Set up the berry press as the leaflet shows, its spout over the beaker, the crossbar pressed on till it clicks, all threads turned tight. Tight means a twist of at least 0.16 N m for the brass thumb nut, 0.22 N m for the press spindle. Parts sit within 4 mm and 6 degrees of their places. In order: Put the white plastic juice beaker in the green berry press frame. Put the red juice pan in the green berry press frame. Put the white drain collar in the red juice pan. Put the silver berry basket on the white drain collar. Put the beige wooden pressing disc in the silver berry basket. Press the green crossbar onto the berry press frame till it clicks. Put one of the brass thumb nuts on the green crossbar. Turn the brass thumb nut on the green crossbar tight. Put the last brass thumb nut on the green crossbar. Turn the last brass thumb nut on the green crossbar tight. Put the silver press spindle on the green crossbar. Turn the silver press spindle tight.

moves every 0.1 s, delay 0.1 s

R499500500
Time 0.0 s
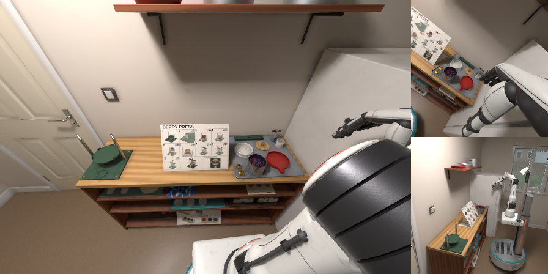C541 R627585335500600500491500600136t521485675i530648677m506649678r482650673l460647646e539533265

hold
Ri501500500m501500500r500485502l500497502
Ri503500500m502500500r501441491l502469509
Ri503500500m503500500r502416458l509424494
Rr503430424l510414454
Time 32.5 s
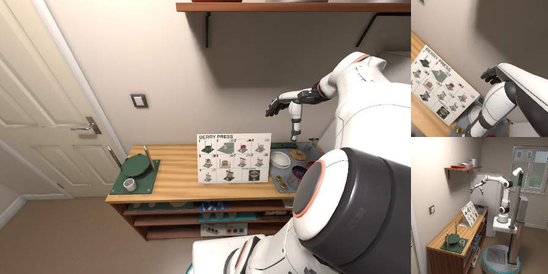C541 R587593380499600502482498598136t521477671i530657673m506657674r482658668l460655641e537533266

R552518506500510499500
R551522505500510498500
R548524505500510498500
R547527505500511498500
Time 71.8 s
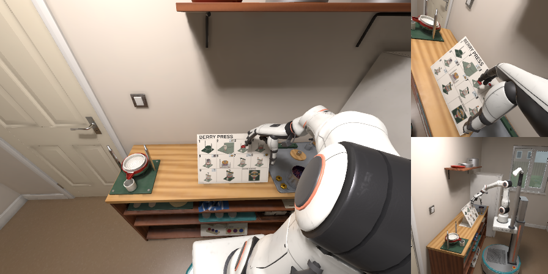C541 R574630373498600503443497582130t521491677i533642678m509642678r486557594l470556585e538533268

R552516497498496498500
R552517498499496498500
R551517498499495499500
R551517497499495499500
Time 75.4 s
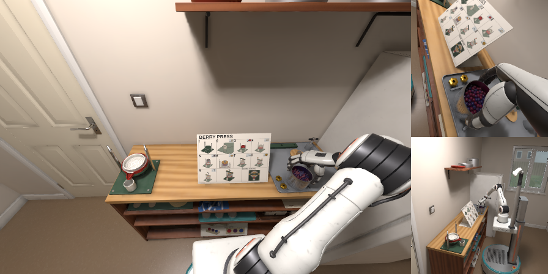C541 R635672370500600502433499575102t521505677i534628678m509627678r486557589l470556580e586558298

Rr499500496
Rr499501496l500501497
Rt502547495r500501496l500501497
hold
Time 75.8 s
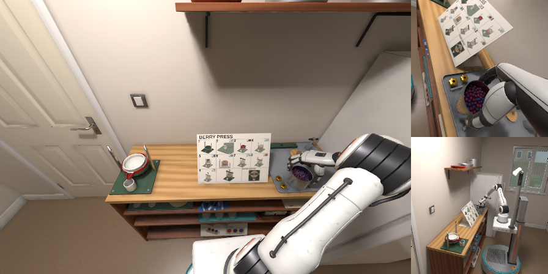C541 R635672371500600502433499575101t521504677i534628678m509627677r486558584l470558576e586558298

Rt502545496i498478500m500476497r500501496l500501497
Rt502544496m500477497
R498498499t502543496i498479500r499502498l500501498
R497498500r499502498
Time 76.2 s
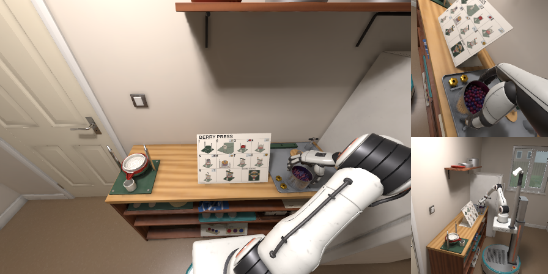C541 R635672370500600502433499575101t521504677i534628678m509627678r486559581l469559573e586558298

hold
Rm500478497r500502499
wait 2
R499489499t503542496i498480499
R499478499
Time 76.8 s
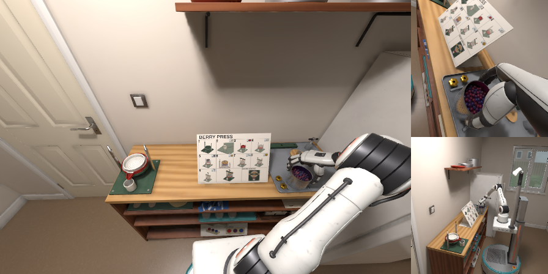C541 R634671370500600502433499575101t521504677i534627678m509627678r486561580l469559572e585557297

R499464499
R497454500t501539497i499481500m500480498
R491448500t501536498i499483500m500481498
R482448501t501534498i499484500m500483498
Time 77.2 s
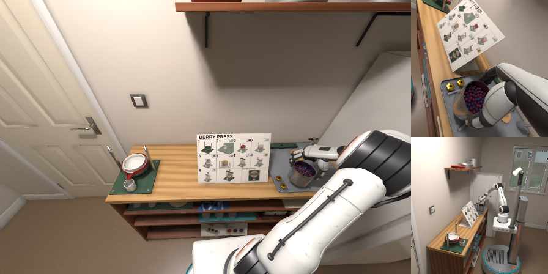C541 R633656371500600502433499575102t522504677i534627678m509626678r486561580l469559572e579551294

R471455501t500532499i498485500
R461462501t500531499m500484498
R453470502t500530499i499486500
R450477502499501501500
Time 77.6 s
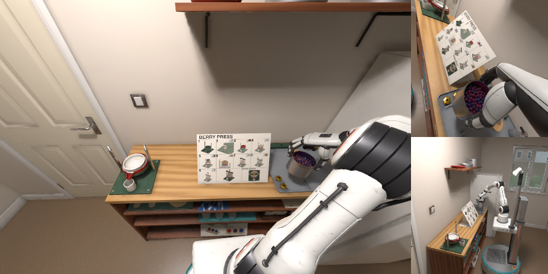C541 R617637372501600502434499575102t522503677i534627678m508626678r486561580l469559572e565542288

R447480503
R447479503500501501500
R448479502
R449480502500501501500
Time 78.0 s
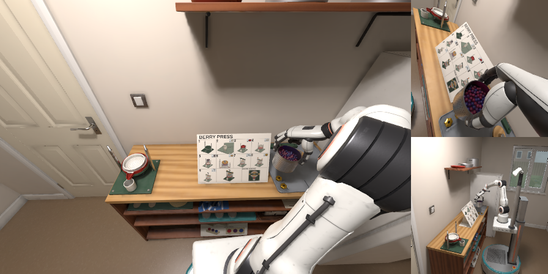C541 R597630373501600501435500576102t522504677i534628678m509627678r486561580l469559572e550536279

R448481503500501501500
R447481503500501501500
R447482503501501501500
R447483503501501501500
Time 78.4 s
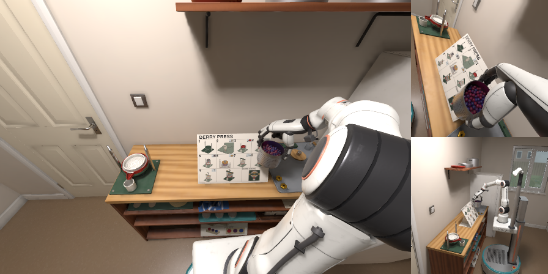C541 R574622374501600501436500577102t522504677i534627678m509627678r486561580l469559572e539533269

R447483503500501501500
R447484503500501501500
R448484503501501501500t500529499m500485498
R447485504501501502500
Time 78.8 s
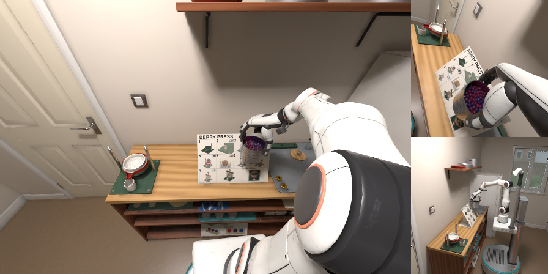C541 R548616376501600501438500578102t522504677i534627678m509627678r486561580l469559572e533533259

R448485504501501502500
R448486504501501501500
R448486504501501501500
R447486505501501501500
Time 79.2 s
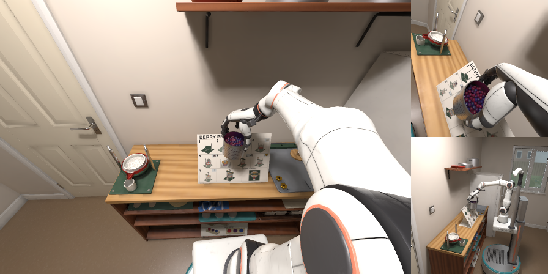C541 R528611378501600501439500579102t521503677i534627678m509627678r486561580l469559572e533534253

R448486505501501501500
R447487504501501501500
R447487505t501528500i498487501m501485499
R447487505501501502500
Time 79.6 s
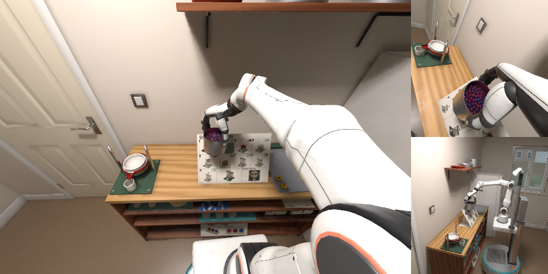C541 R504606380502600500441501580102t521503677i534627678m509627678r486561580l469559572e536533254

R447488505
R447488505501501501500t501533499i498485500m500483498
R447489505501501501500t501537498i498482500m500481498
R447489505t502539498
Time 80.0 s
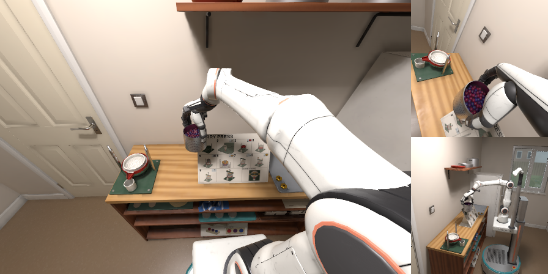C541 R481602382502600500442501582102t521503677i534627679m509627678r486561580l469559572e536533261

R447490505501501501500t502538498
R446491505
R447492505501501502500
R447493505501501502500
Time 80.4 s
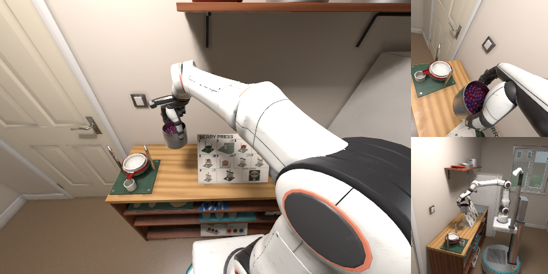C541 R457599384502600500443501582102t521504677i534627679m509626678r486561580l469559572e530533271

R447494505501501501500
R447496505501501501500
R447498505
R448501505501501501500
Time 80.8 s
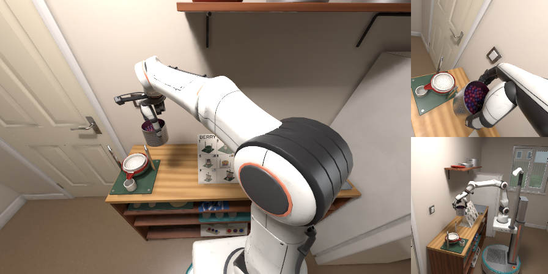C541 R430598386501600500445501584102t521504677i534627679m509626678r486561580l469559572e519536282

R448505505
R448509505501501502500
R451514505
R454520504
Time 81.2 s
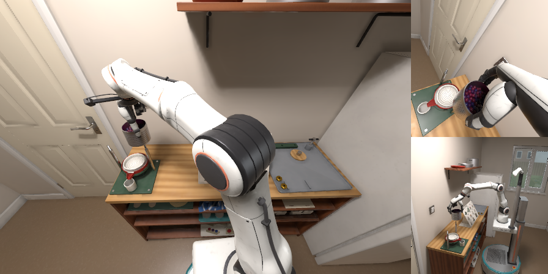C541 R407603388501600500447501585102t521504677i534627679m509626678r486561580l469559572e504544292

R460529503501500501500
R469538503
R482545503
R491549501
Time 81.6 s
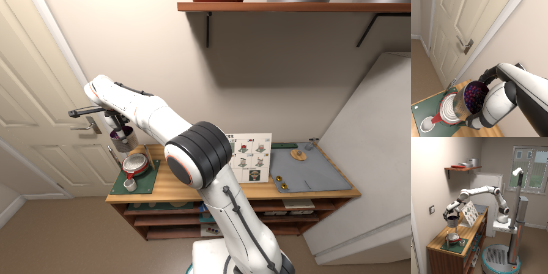C541 R392620389501600500447501585102t522504677i534627679m509626678r486561580l469559572e494551298

R498548500
R502544500
R503532501
R503522500
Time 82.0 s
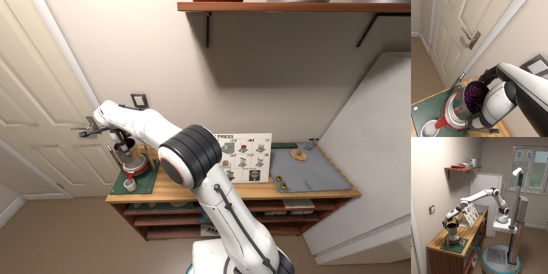C541 R391640389501600500447500585102t522504677i534627679m509626678r486561580l469559572e492554299

R502509500
hold
hold
hold
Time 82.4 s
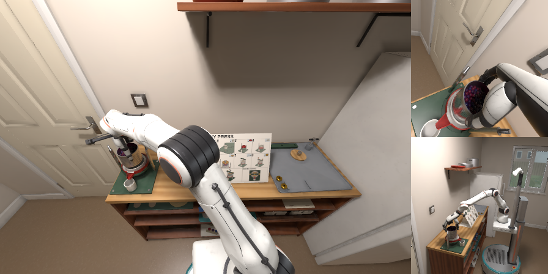C541 R391643389500600501447500585102t522504677i534627679m509626678r486561580l469559572e491554300

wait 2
R502497499
R503497499
R503497499
hold
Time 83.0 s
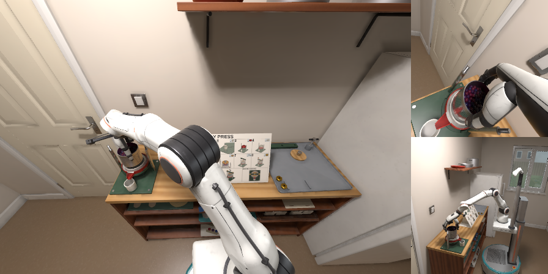C541 R392643390500600501447499585102t522504677i534627679m509626678r486561580l469559572e492554300

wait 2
R502498498
R504500498
R504501498
R503501499
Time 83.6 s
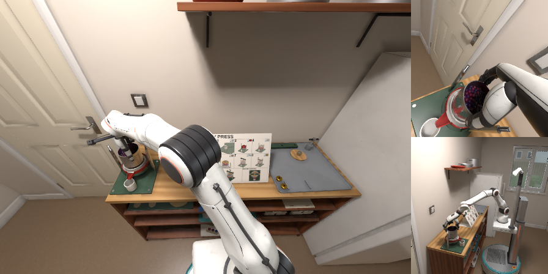C541 R393644389500600501447499585102t522504677i534627679m509626678r486561580l469559572e492553299

R501502499
R501502499
R501502499
R501501499501501500500
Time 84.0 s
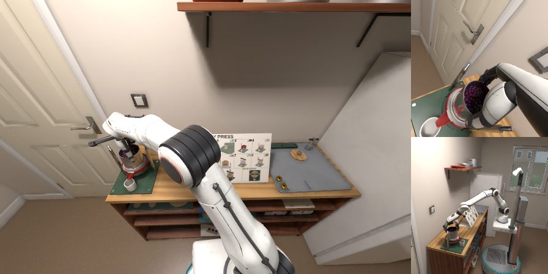C541 R393646389501600501447499585102t522504677i534627679m509626678r486561580l469559572e492554300

R501502499
R501502498
R502502499
R502502499
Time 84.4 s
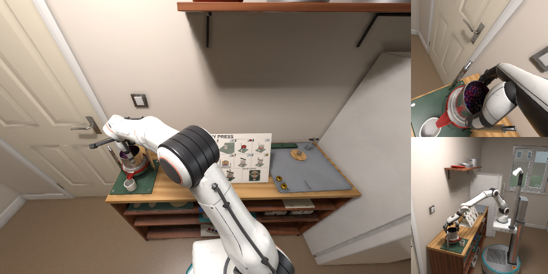C541 R393649389501600502447499585102t522504677i534627679m509626678r486561580l469559572e491554300

R501501499
R501501499
R501501499
R501502499
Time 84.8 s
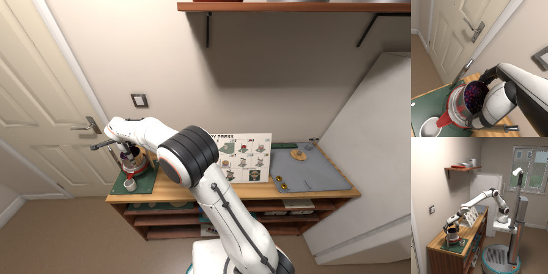C541 R393650389501600502447499585102t522504677i534627679m509626678r486561580l469559572e491555300

R501500499
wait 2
R502500499t501522500i499489500m500489499
Rt500504500i500498500m500498500
Rt500499500i500501500m500501500
Rt500499500i500502500m500501500
Rt500499500i500502500m500502500
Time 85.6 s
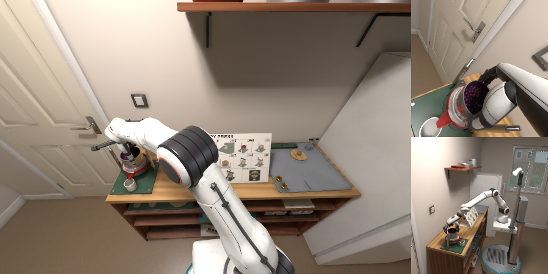C541 R393651389501600502447499585107t522501677i534630678m509629678r486561580l469559572e491555300

Rt500498500i500502500m500502500
Rt500493500i500508500m500511500r500498503l501498503
R501498499m500510500r500496505l501496504
Rt500497500m500507500r500497509l501498507
Rm500501500r500499506l500499505
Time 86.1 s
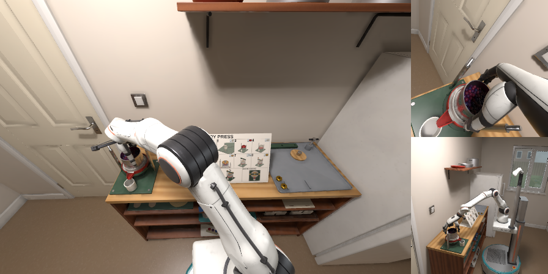C541 R393651389501600502447499585123t522494677i534638678m509639678r486557585l470556577e491555300

Rr500500504
Rr500500503l500500502
R501497499r500500503l501500502
R502490499r500500503l501500502
R504481499t500502500i500499500m500498500r500500503l501500504
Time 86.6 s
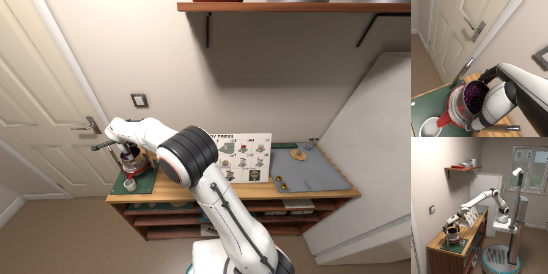C541 R393649389501600501448499585122t522495677i534638678m509639678r486558591l470556582e491554300

R515475501t500508500i500493500m500492500
R528473502t500511500i500490500m500489500l500500502
R540475503500501500500t500511500i500490500m500488500
R547477504499502500500t500511500i500490500m500488500
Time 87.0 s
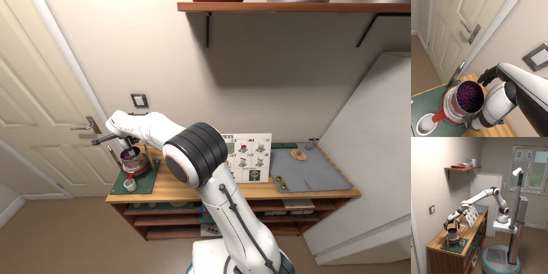C541 R401640390500600502448498585104t522504677i534629678m509629678r486557593l470556585e499548296

R550480504499504499500t499511500i500490500m500488500
R551480504500505499500t499510500i500490500m500488500
R551481504500505499500t500509500i500489500m500488500
R551482505499506499500t500509500i500489500m500488500
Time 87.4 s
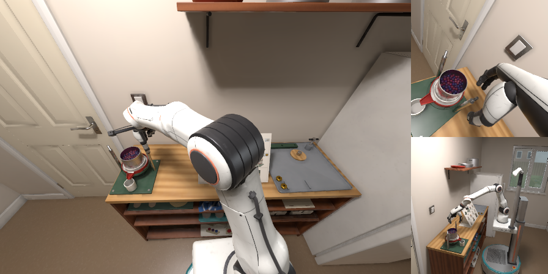C541 R425630393500600502454498589074t521518677i534615679m509612678r486557593l470556585e512540290

R551484505499506499500t500509500i500488500m500487500
R552485505499506499500t500509500i500487500m500494500
R552486505499506499500t500510500i500493500m500494500
R553486505500506499500t500499499m500498499
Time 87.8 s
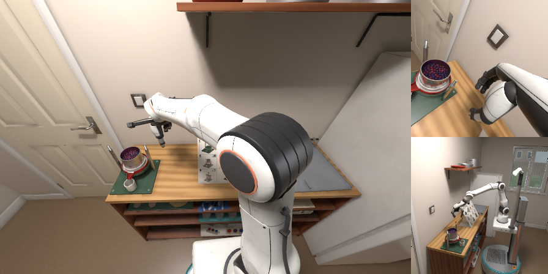C541 R445625395500600501461499592052t521528677i534601679m509601678r486557593l470556585e522536283

R552487505500506499500t501510498i499493498m500492498r500500498l501500498
R553487505499506498500t500501500i500498500m500499500r500500501l501500500
R553488505499506498500t500503501r500500501
R553488506500506499500t500503500i500499500m500499500r500500501l500500501
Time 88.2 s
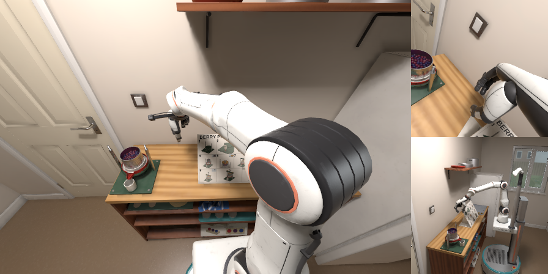C541 R467619397500600501469499595041t522534676i534597678m509596677r486557593l470556584e529534276

R553489506500506499500t500501500i500501500m500501500
R553489506500507499500t500501500
R552489505499507499500i500502500
R553489505499506499500
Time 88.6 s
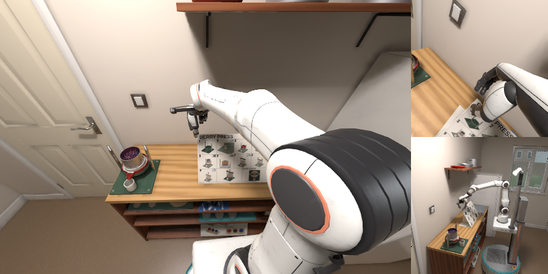C541 R490615400500600501479499598041t522535677i534598678m509598678r486557594l470556585e533533270

R553490506500506499500
R553490506500506499500
R553491505500506498500
R553491506500506498500
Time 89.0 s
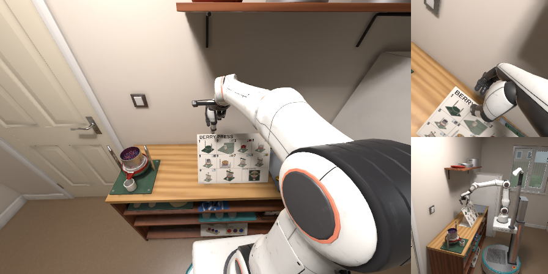C541 R513610403499600501488499599042t522535677i534598678m509598678r486557594l470556585e535533268

R553492506500507499500
R553493506500507499500
R553494506500506499500
R553496506500506499500
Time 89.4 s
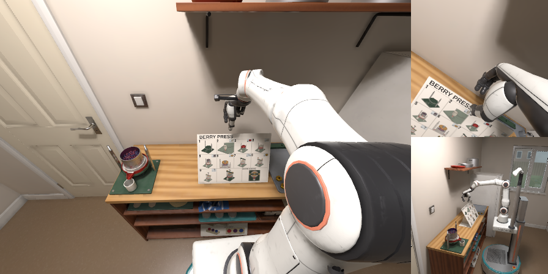C541 R539607406500600501498499600042t522535677i534598678m509598678r486557594l470556585e536533270

R553498506500506499500
R552500506500506499500
R553502506500507499500
R553503506500507499500
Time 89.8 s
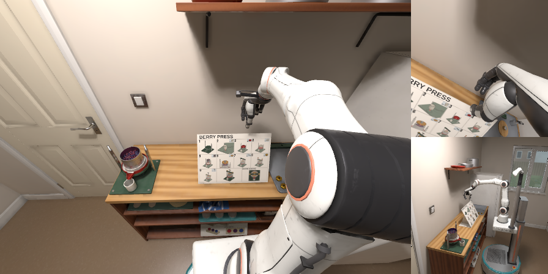C541 R562607409500600500508500600042t522535677i534598678m509598678r486557594l470556585e538534276

R553506506500506499500
R552508506500506499500
R551511506500506499500
R550513506501506498500
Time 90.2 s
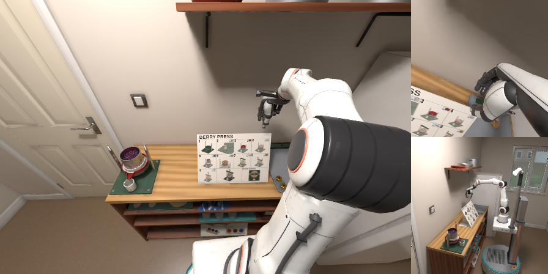C541 R582610411499600500516500599042t522535677i534598678m509598678r486557594l470556585e544536284

R549517506501507498500
R548519505501507499500
R548523506501506499500
R546525506500506499500
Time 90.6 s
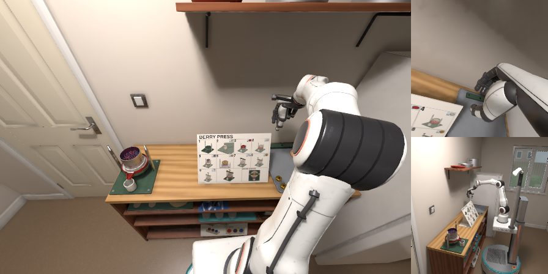C541 R604618414500600500525500597042t522535677i534598678m509598678r486557594l470556585e552540293

R543529506500507499500
R541531506501507499500
R540533505501506499500
R539535505501506499500
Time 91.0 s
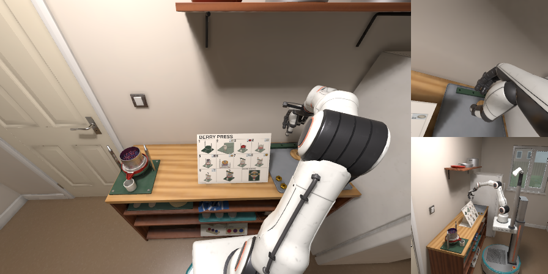C541 R625633417499600499535501594042t522535677i534598678m509598678r486557594l470556585e562546302

R537536505501506498500
R536537505501506498500
R536536506501506499500
R536536506501505499500
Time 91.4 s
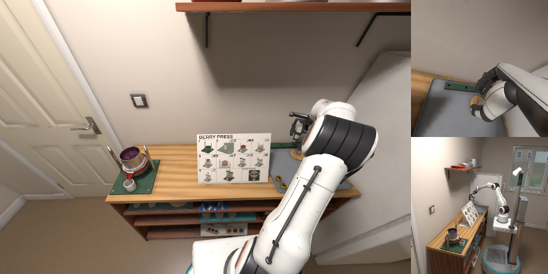C541 R640647419499600499542501591042t522535677i534598678m509598678r486557594l470556585e572556310

R536536505501503499500
R535536505501502498500
R534534505
R529530505502501499500
